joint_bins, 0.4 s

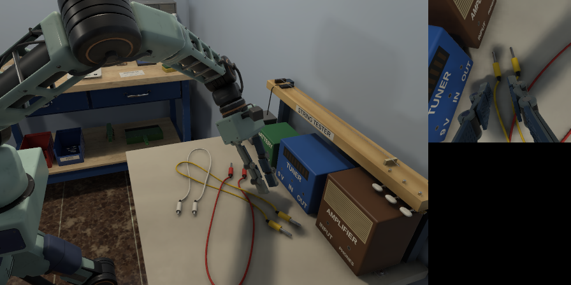R joints 33 53 58 100 -88 73 -59, 610 -80 902, 28 -50 -82, -87 -49 1, 28. Torso joints 321. Camera 302 -615 1390, 26 81 -53, 95 -31 1

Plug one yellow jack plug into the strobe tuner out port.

129 142 120 119 115 122 125 51 128
